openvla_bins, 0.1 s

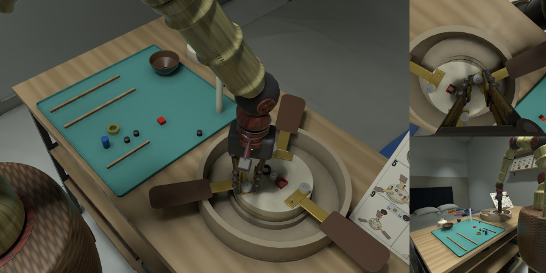R 97 107 942, 1 67 74, -98 -15 15, 23. Base. Camera 868, -1 -67 -74

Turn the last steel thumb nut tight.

128 128 128 128 155 158 0 128 128 128
